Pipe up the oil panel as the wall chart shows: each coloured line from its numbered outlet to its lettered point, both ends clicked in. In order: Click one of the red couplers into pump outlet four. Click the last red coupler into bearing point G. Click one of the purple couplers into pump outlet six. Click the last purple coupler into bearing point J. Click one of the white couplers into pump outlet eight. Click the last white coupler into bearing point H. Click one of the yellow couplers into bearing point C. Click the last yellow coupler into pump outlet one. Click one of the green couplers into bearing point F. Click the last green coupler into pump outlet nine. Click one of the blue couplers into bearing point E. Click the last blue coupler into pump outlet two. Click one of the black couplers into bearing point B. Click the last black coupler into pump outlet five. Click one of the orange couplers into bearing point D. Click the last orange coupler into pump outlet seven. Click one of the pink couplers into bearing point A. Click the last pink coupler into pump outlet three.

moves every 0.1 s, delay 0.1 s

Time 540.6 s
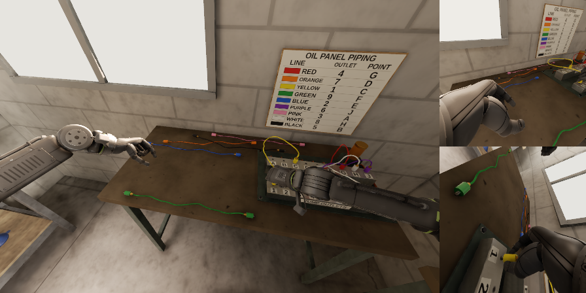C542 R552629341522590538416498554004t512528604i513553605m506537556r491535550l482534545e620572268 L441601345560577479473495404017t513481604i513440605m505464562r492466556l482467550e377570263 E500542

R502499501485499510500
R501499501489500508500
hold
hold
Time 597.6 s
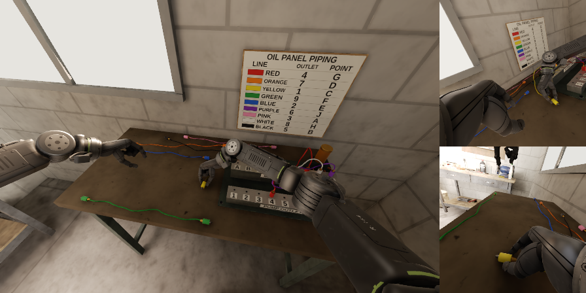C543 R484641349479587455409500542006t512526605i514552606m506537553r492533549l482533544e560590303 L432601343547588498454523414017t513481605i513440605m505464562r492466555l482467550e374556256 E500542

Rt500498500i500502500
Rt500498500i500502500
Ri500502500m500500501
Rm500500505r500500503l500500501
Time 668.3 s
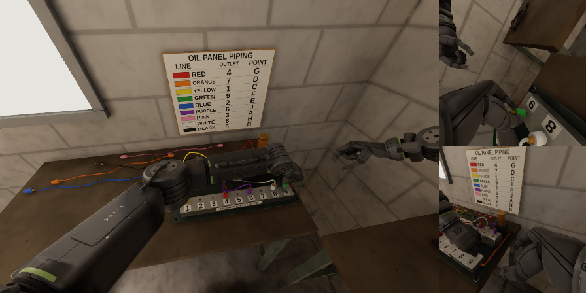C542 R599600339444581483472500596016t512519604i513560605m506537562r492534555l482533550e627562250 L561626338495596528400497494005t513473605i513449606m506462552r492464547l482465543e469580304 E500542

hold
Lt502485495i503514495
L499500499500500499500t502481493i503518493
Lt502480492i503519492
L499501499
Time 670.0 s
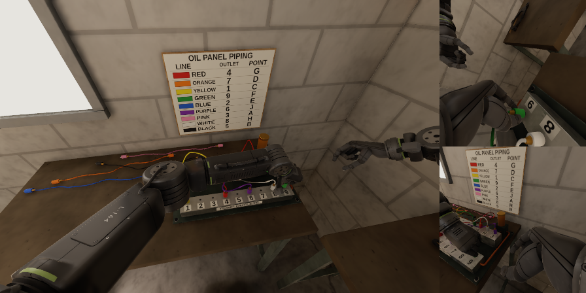C542 R599600340444581483472500596016t512519604i513560605m506537562r492534555l482533550e627562251 L561627339496596528400498494003t511471604i513449606m506462552r492464547l482465543e469581304 E500542

L497506499
L496507499
L496507499
hold
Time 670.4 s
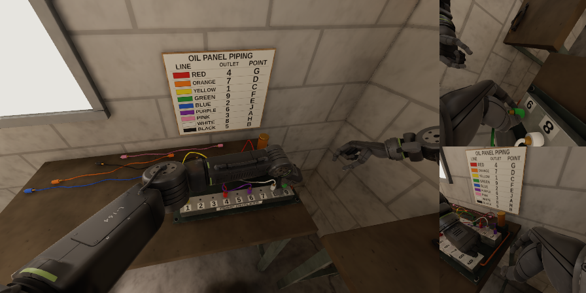C542 R599600340444581484472500596016t512519604i513560605m506537562r492534555l482533550e627562251 L561628338497596528400498494003t510471604i514449606m506462552r492464547l482465543e468581305 E500542

hold
hold
hold
hold
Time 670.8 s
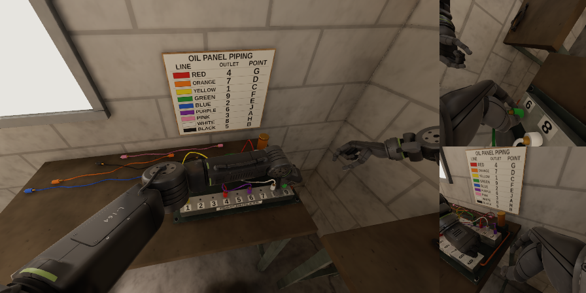C542 R599600340444581483472500596016t512519604i513560605m506537562r492534555l482533550e627562251 L561628338497596528400498494002t509470603i514449606m506462552r492464547l482465543e468581305 E500542

L498502500t506478491i504525488m500500501
L498498499t505490497i502513495m500501504r500500502l501501503
Lt504503500i500499499m500501507r500502507l501502506
L499498498t503508501i499494500m500501508r500501505
L499498498t502508501i498494500m500500506l500501502
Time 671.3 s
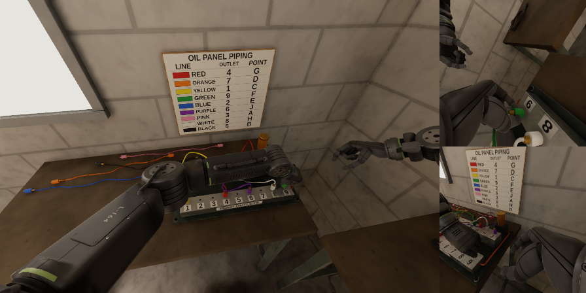C543 R599600340444581483472501596016t512519604i513560605m506537562r492534555l482533550e626562251 L561628338496596528400497494007t512474604i514446605m506463559r492466552l483467548e468581304 E500542

Lm500501503r500500503l500500502
Lt500502500m499500503r500500503
Li500500499r500500504
Li500501500r500501504l500500501
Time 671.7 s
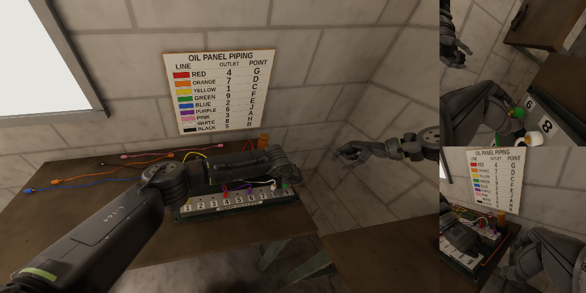C542 R599600339444581483472500596016t512519604i513560605m506537562r492534555l482533550e627562251 L561627338496596528400497494013t513479604i512442605m505464563r492466555l482467550e468581304 E500542

Lm500499501
hold
hold
Lr499499500
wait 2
L499496500m500500499r500500499
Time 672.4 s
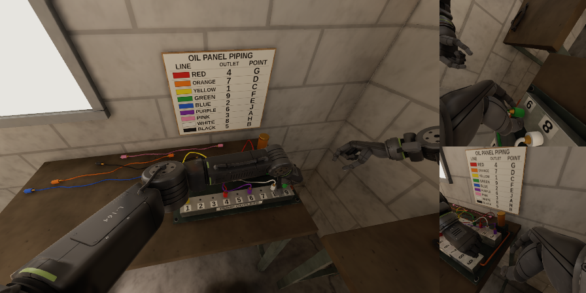C542 R599600339444581483472500596016t512519604i513560605m506537562r492534555l482533550e627562251 L561627338496596528400497494013t513479604i512443606m505463563r491466557l482467550e468581304 E500542

L499492501500500499500
L499489501500500498500e499492503
L498488501e498490504
L498491501500500498500e499492503
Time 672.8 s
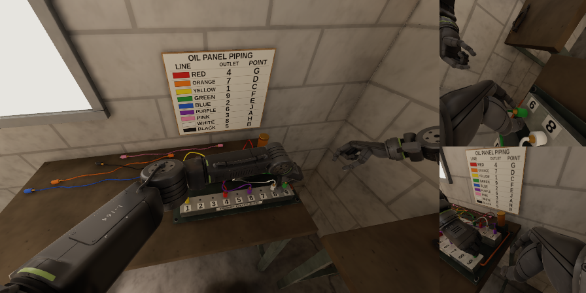C542 R599600339444581483472500596016t512519604i513560605m506537562r492534555l482533550e626562250 L561625338497596528400499494013t513479604i513443606m505463562r491466556l482467550e468580305 E500542

Le500496501
hold
hold
hold
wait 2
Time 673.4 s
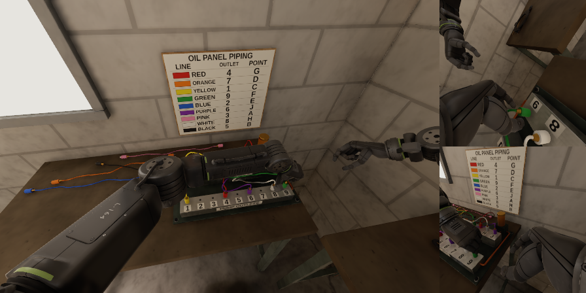C542 R599600339444581483472500596016t512519604i513560605m506537562r492534555l482533550e627562250 L561624339498596528400500494013t513479604i513443606m505463562r491466556l482467550e467578305 E500542

L500500499t500495500i501506500
L501500500
L502500500i500507500
Lt500496500i500506500
Lt500496500i501506500
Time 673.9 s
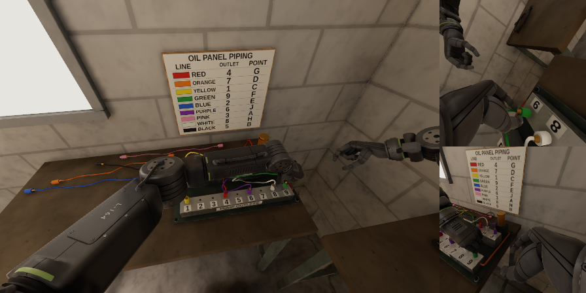C542 R599600339444581483472500596016t512519604i513560605m506537562r492534555l482533550e626562250 L562624339498596528400500494004t513473604i513451606m505463562r491466556l482467550e468578305 E500542

Lt500496500i501507499
Lt500496500i501506499
Lt500499500i500502499
L498500499t500493498i501509497r500500498l500500499
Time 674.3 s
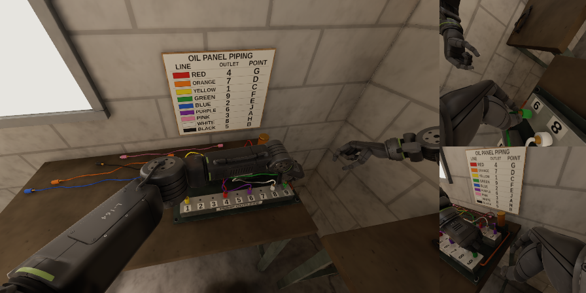C542 R599600339444581483472500596016t512519604i513560605m506537562r492534555l482533550e627562250 L562624339498596528400500494000t513471605i514455606m505463562r491466556l482467550e468578305 E500542

L498501499t502485495i503516494m500500497l500500498
L497503499t502481492i504520491r500500497l501500498
L496505498t502482493l501500498
L495508498t502482493m500500497r500500497l501500498
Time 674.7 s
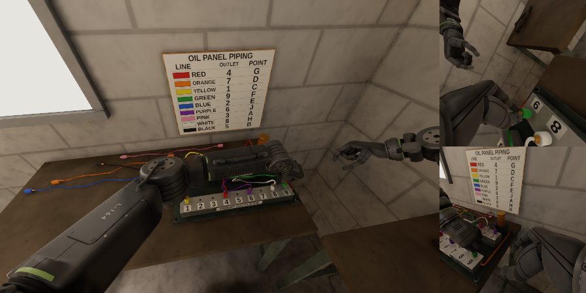C542 R599600339444581483472500596016t512519604i513560605m506537562r492534555l482533550e627562251 L561624339498596528400500494000t513470604i514457605m505463560r491467554l482467548e468578305 E500542

L494509499
L494511500m500500497r500500498l500500498
L494512500m500500497r500500498
L495513500
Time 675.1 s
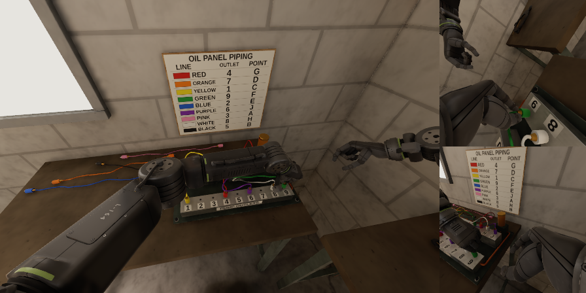C542 R599600340444581484472500596016t512519604i513560605m506537562r492534555l482533550e627562252 L561625339499596528400501495000t512470604i514456606m505463556r491467551l482467546e467579306 E500542

L495513501m500500498r500500498l500499498
hold
Lm500499498r500499498
hold
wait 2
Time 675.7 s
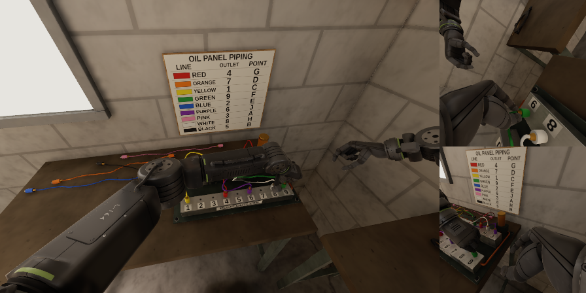C542 R599600340444581484472500596016t512519604i513560605m506537562r492534555l482533550e627562252 L561625340500596528400502495000t512470604i514456606m505462553r492466548l482466544e466579306 E500542

hold
L499511501
L501510501
L502509501
L501508502
L500507501
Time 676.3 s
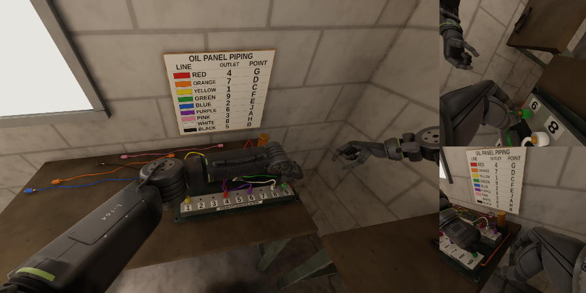C542 R599600340444581483472500596016t512519604i513560605m506537562r492534555l482533550e627562252 L562625339499596528400501495000t509468603i514460604m505462553r492466548l482466544e468579306 E500542

hold
hold
hold
hold
hold
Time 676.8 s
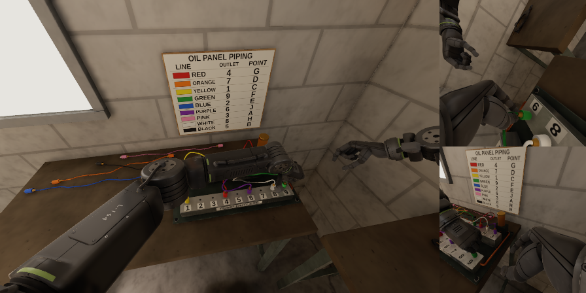C542 R599600340444581484472500596016t512519604i513560605m506537562r492534555l482533550e626562251 L562625339499596528400501495000t508466603i515461604m505462553r492466548l482466544e468579305 E500542

hold
L497503500t506488496i502513494r500499499l500499499
L498500499t506489496i502511495
L498498499t506490497r500499499
L499497498r500499499
Lt505491497i502510495
Lr500499500
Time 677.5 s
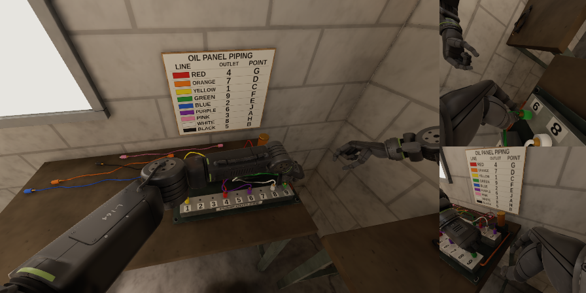C543 R599600339444581483472501596016t512519604i513560605m506537562r492534555l482533550e626562250 L562625339499596528400500494000t509466603i515460604m505462553r492465547l482465543e468579305 E500542

Li502510496
hold
hold
Lt504490497i502511495
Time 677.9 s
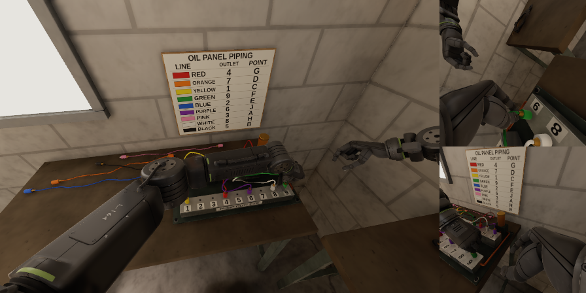C543 R599600339444581483472500596016t512519604i513560605m506537562r492534555l482533550e626562250 L562625339498596528400500494000t509466603i514460605m505462553r492464547l482465543e468579305 E500542

Li502511495
hold
L498498498t504490497
hold
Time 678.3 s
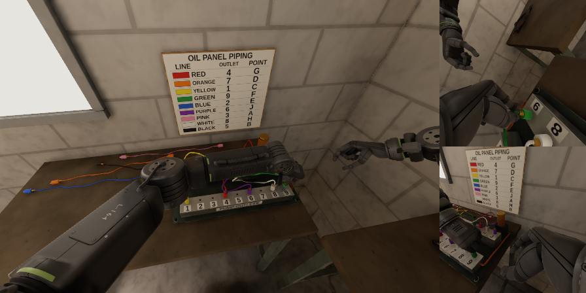C543 R599600339444581483472500596016t512519604i513560605m506537562r492534555l482533550e626562250 L562625339498596528400500494000t510465604i515460605m505462553r492464547l482465543e468579305 E500542

hold
Lt504492497i501510496m500500501l500500501
Lt503500499i499500499m500501504r500500502l501501503
Lt503508501i498489501m500500506r500503505l501502505
Lt503511501i498485501m500501508r500501504l501502505
Lt503510501r500501503l500501504
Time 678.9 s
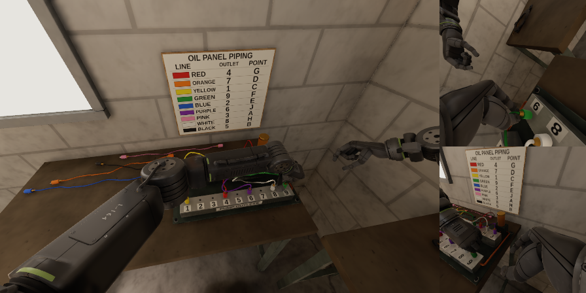C543 R599600339444581483472500596016t512519604i513560605m506537562r492534555l482533550e626562250 L562624339498596528400500494002t511472604i513453607m505463559r492466551l482467547e468578305 E500542

Lt502507500r500500502l500500503
Lt501502500
Lr500500502
L499499499t500499500
Lr500500502
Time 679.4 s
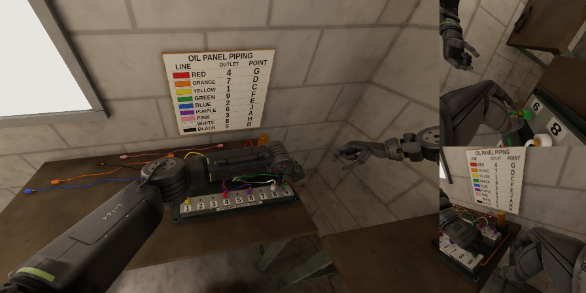C543 R599600339444581483472500596016t512519604i513560605m506537562r492534555l482533550e626562250 L562624339498596528400500494011t513478604i513445606m505463562r492466554l482467550e468578305 E500542

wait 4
L498499499
L495499499
L494499499
hold
hold
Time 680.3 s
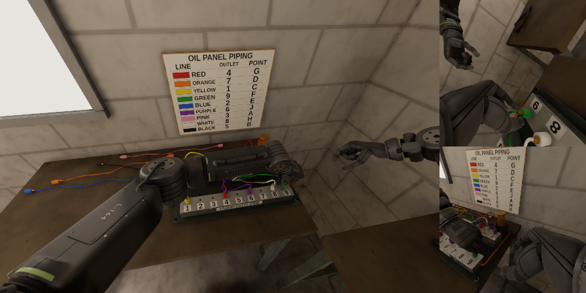C542 R599600339444581483472500596016t512519604i513560605m506537562r492534555l482533550e626562250 L561624339498596528400500494011t513477604i513445606m505463562r492466555l482467550e467579305 E500542

hold
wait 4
L499499498t500495500i501506500
hold
Lt500495500i501506500
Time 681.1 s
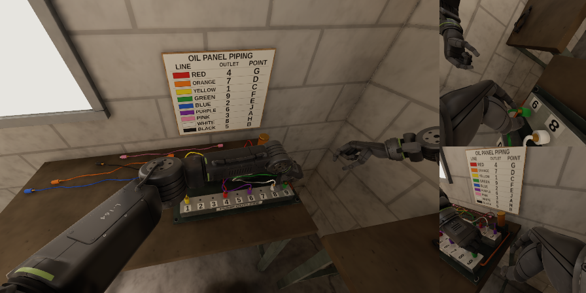C542 R599600339444581483472500596016t512519604i513560605m506537562r492534555l482533550e627562250 L561624339498596528400500494007t513475604i513448606m505463562r492466555l482467550e467579305 E500542

Lt500496500i501506500
Lt499496500i500506500
Lt500496500i500503500
Lt500497500i500500499
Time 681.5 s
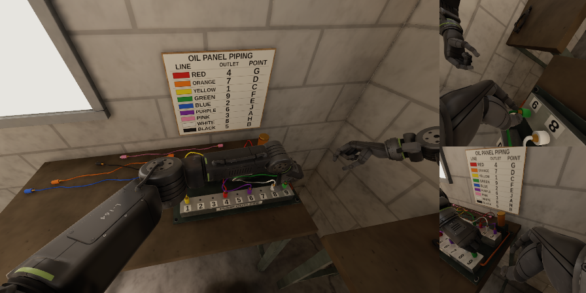C542 R599600339444581483472500596016t512519604i513560605m506537562r492534555l482533550e626562250 L561624339498596528400500494000t513470605i513453606m505463562r492466555l482467550e467579305 E500542

Lt501495498i502509497l500500499
Lt501489496i502514495m500500498r500500498l500500498
Lt502482493i504520491m500500497
L499500498t502481493r500500497l501500498
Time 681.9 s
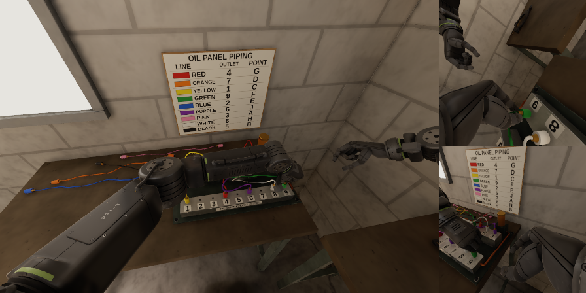C543 R599600339444581483472500596016t512519604i513560605m506537562r492534555l482533550e626562250 L561624339498596528400500494000t513471605i514457605m505463561r492466554l482467549e467579305 E500542

Lt502479492i504519491m500500497l501500498
Lr500500498
Lm500500497r500500498l500500498
Lr500500498
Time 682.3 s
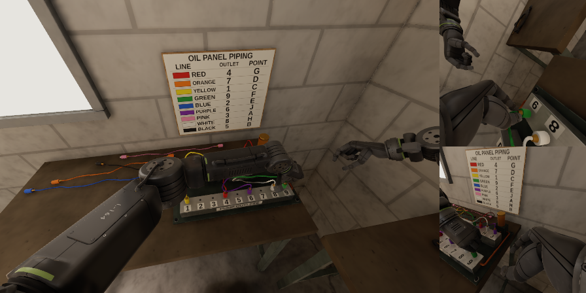C542 R599600339444581483472500596016t512519604i513560605m506537562r492534555l482533550e627562250 L561624339498596528400500494000t513469605i514456606m505463557r492466552l483467547e467579305 E500542

hold
L499500499m500500498r500500498l500499498
L499502499
L499503499
L499505500m500499498r500499498l500499499
L499506500
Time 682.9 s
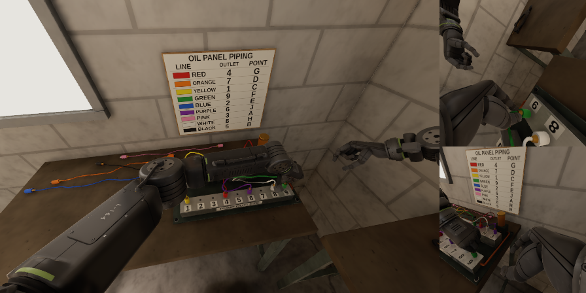C542 R599600339444581483472500596016t512519604i513560605m506537562r492534555l482533550e627562251 L561624339499596528400500494000t512469604i514457605m505463554r492466548l482466544e467579305 E500542

L498507500
L497507499t504486494r499499499
L496508499l500500499
hold
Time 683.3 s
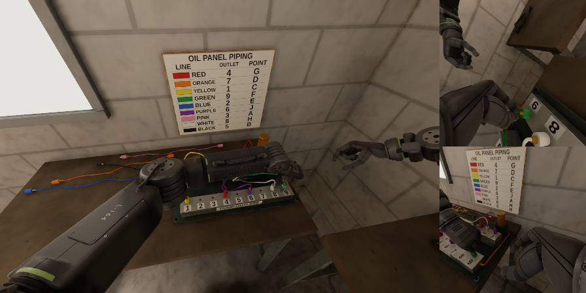C542 R599600340444581484472500596016t512519604i513560605m506537562r492534555l482533550e627562251 L561625339499596528400501494000t509464603i514460605m505462553r491465547l482465543e467579305 E500542

Lr500499500
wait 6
L498502500t506489496i503513494m500500501l500500501
L498497500t505499499i501502498m500501504r500501503l501502502
L499496499t504510502i499488501m500501507r500502507l500501504
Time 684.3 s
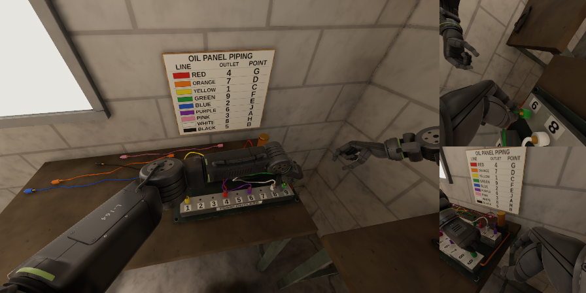C542 R599600340444581483472500596016t512519604i513560605m506537562r492534555l482533550e626562251 L561625339499596528400500494000t509465603i514459605m505463554r492464548l482466543e467579305 E500542

Lt504513502i498484501m500499506r500501505l500501504
L499497498t503514501i498485501m500500505
Lt501508500m500500502r500500502
Lt500503500i500497500m500500501l500500501
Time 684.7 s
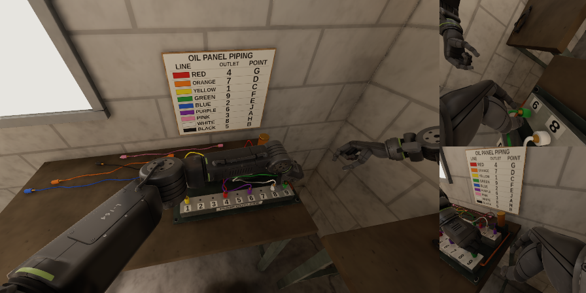C542 R599600339444581483472500596016t512519604i513560605m506537562r492534555l482533550e627562250 L561624339498596528400500494013t513479604i513443605m505463561r492465553l482467547e467579305 E500542

Lt500499500m500500501l500500501
Lt500499500r500500501l501500501
Ll501500501
L498502498l500500501
L498505498l500500501
L498508499l500500501
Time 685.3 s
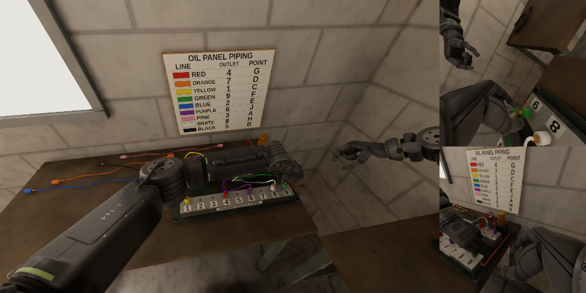C542 R599600339444581483472500596016t512519604i513560605m506537562r492534555l482533550e627562250 L561624339498596528400500494013t513479604i513443605m505463562r492466555l482467549e467579305 E500542

L498509499
hold
hold
hold
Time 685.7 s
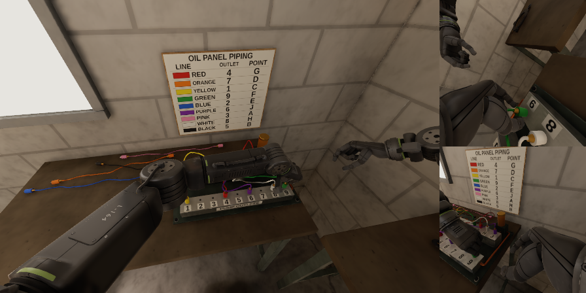C542 R599600339444581483472500596016t512519604i513560605m506537562r492534555l482533550e627562251 L561627339498596528400500494013t513479604i513443605m505463561r492466555l482467550e467580305 E500542

L499502499m500500502
Lm500500503
hold
Lm499500504
hold
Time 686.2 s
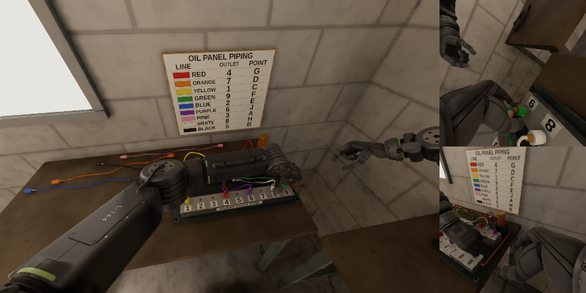C542 R599600339444581483472500596016t512519604i513560605m506537562r492534555l482533550e627562251 L561627339498596528400500494013t513479604i513443605m506464561r492466555l482467550e467580305 E500542

hold
Lm500500504
hold
Lm500499503
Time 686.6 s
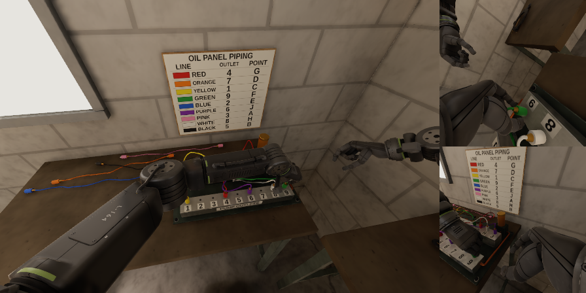C542 R599600339444581483472500596016t512519604i513560605m506537562r492534555l482533550e627562251 L561627339498596528400500494013t513479604i513443605m505464562r492466555l482467550e467580305 E500542

hold
hold
hold
Lm501499502
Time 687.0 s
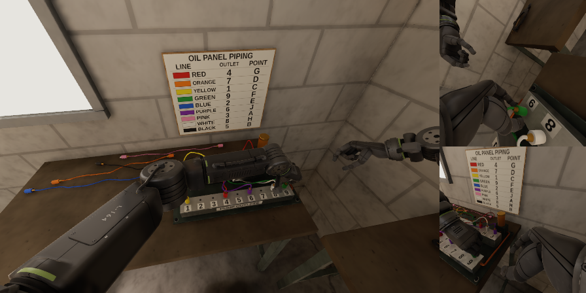C542 R599600339444581483472500596016t512519604i513560605m506537562r492534555l482533550e627562251 L561627339498596528400500494013t513479604i513443605m505464563r492466555l482467550e467580305 E500542

hold
hold
Lm500499502
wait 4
Lm499499502
hold
Lm499499501
hold
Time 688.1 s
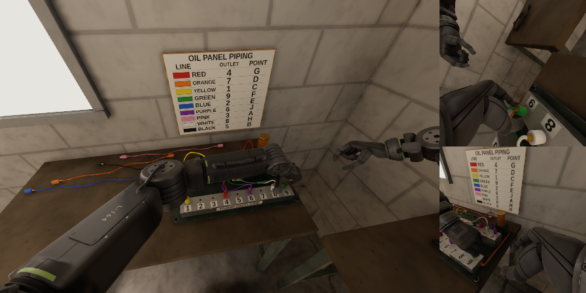C542 R599600339444581483472500596016t512519604i513560605m506537562r492534555l482533550e627562250 L561627339498596528400500494013t513479604i513443605m505463563r492466555l482467550e467580305 E500542

hold
L499500496t500498500i500503500m500500501
L499501494t500495500i500505500e501498501
L499501494i500505500m501500500
Lt500496500i500506500
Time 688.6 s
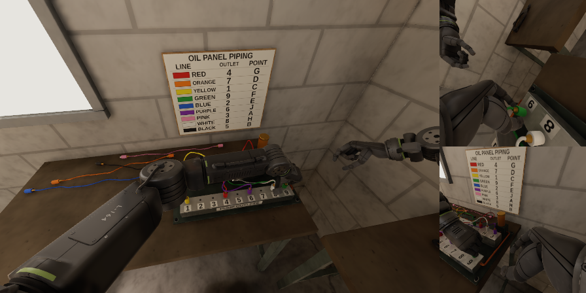C542 R599600339444581483472500596016t512519604i513560605m506537562r492534555l482533550e627562250 L561627338498596528400500494008t513475604i513446606m505463562r492466555l482467550e467580305 E500542

Lt500496500i500501500m500500501
L499500498t500496500
Lt499500500i501504499
Lt500494498i501511497m500500501
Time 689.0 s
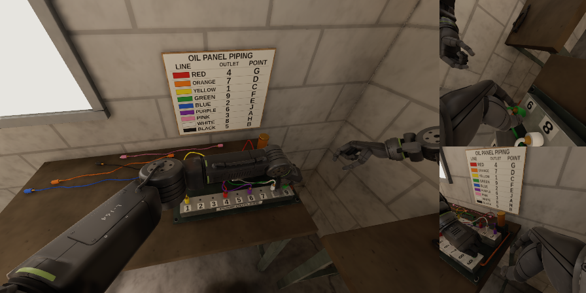C542 R599600339444581483472500596016t512519604i513560605m506537562r492534555l482533550e627562250 L561627338498596528400500494005t513472605i513447606m505463561r492466555l482467550e467579305 E500542

Lt501487495i502518494m500500498r500500498l500500498
Lt502483493i504521492m500500497l501500498
Lr500500498
Lm500500497r500500498l501499498
Lr500500498l500500498
Lm500500497r500500498l500500498
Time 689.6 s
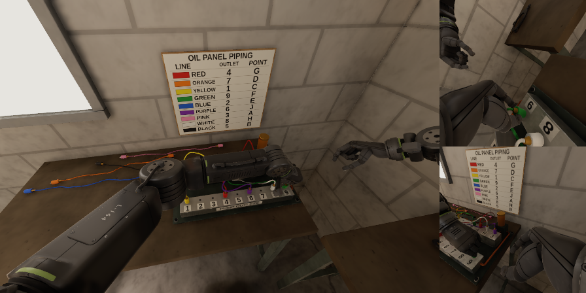C543 R599600339444581483472500596016t512519604i513560605m506537562r492534555l482533550e626562250 L561627338498596528400500494003t512472604i513450605m505463556r492466551l482467546e467579305 E500542

Lt502482494r500500498l500500498
L498501500t502481493i504521491m500500498r500500498
L497502503m500500498r500500498l500499498
L497503503i504522491r500499498
hold
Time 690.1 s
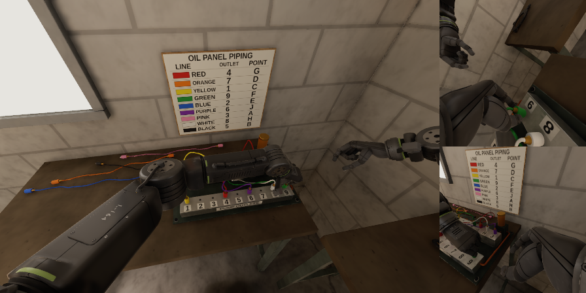C542 R599600339444581484472500596016t512519604i513560605m506537562r492534555l482533550e627562251 L561627339499596528400500494003t512471604i513450605m505463554r492466549l482466544e467580305 E500542

L497504501
Lm500499499r500499499l500499499
hold
hold
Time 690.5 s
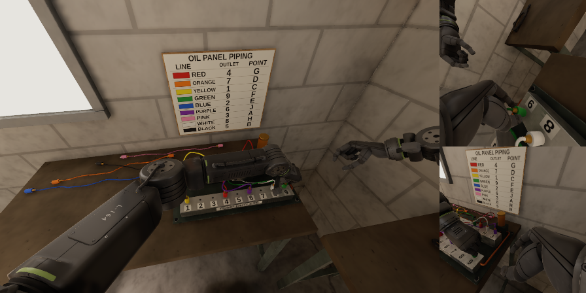C542 R599600340444581483472500596016t512519604i513560605m506537562r492534555l482533550e627562251 L561627339499596528400500494003t512471604i513450606m505462553r492464548l482465543e467580305 E500542

L498500499t501488496i502513495
L499498499t500498499i500502499
L499498499t500501500i500499500
R499499499 L499498498t500502500i500499500
L499498496505500500500t500502500i500499500
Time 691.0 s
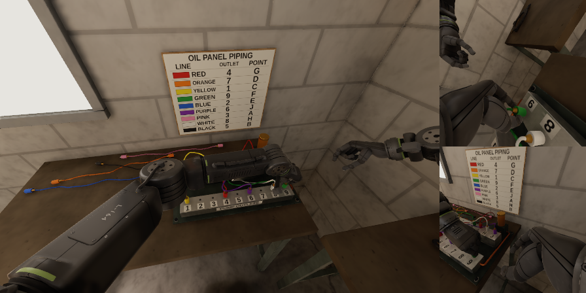C543 R599600339444581483472500596016t512519604i513560605m506537562r492534555l482533550e626562250 L561627338498596528400500494006t512473604i513448606m505462553r492464547l482465543e467579305 E500542

L499498495510500501500t500502500i500498500
L499499494514500501500t500502500i500498500
L499500494514500501500
L499500495510500500500i500498500m500500502r500500501l500501501
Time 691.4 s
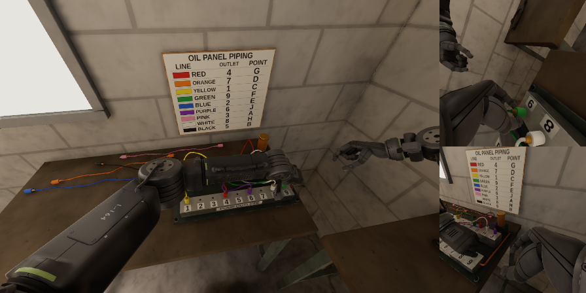C542 R599600339444581483472500596016t512519604i513560605m506537562r492534555l482533550e627562250 L561627338497592540400500494009t512476604i513446606m505462553r492464547l482465543e466580305 E500542

Lm500501505r500500503l500502504
Lm500503505r500501503l501503504
L499499499m500501505r500502506l501501504
Lt501501501i500501500m500499503l500500503
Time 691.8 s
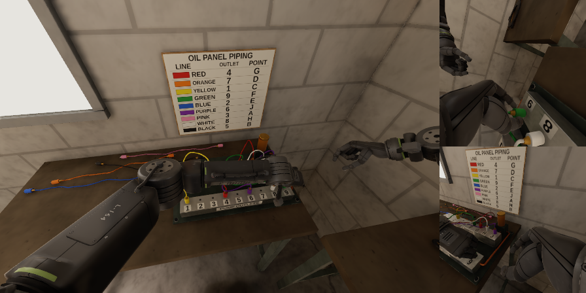C542 R599600339444581483472500596016t512519604i513560605m506537562r492534555l482533550e627562251 L561627337498590544400500494009t512476604i513444606m505464558r492466551l482467547e465580305 E500542

Lm500499503r500501504
hold
Lm500500502l500500501
hold
Lm500500501
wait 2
L499500500t500494500i500507500
L499500501
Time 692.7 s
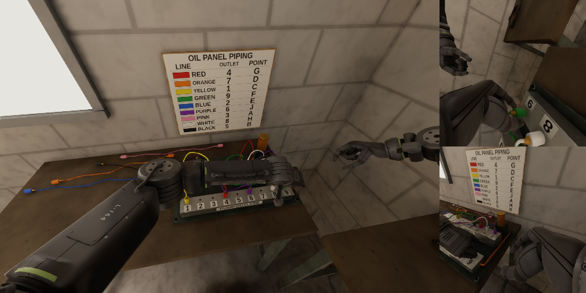C542 R599600339444581483472500596016t512519604i513560605m506537562r492534555l482533550e627562250 L561627337498590544400500494010t513477605i513445606m506463562r492467555l482467549e465580305 E500542

L499500501t500494499i501508499
Li501506498
Lt501488496i502512496m500500499r500500498l501500499
Lt502482494i503518493m500500497l501500498
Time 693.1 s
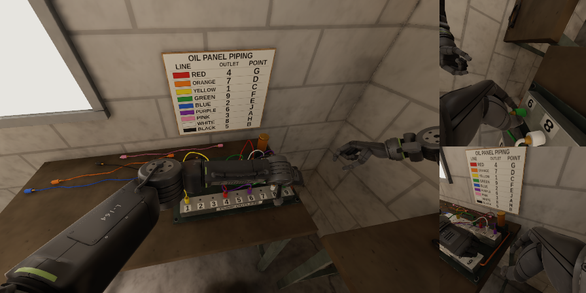C542 R599600339444581483472500596016t512519604i513560605m506537562r492534555l482533550e627562251 L561627338498590544400500494005t513474605i513449606m506463562r492467555l482467549e466580305 E500542

Lt502480493i504520492r500500497
Lm500500497l500500498
Lm500500497r500500498l500500498
Lr500500498
Lm500500497r500500498l500500498
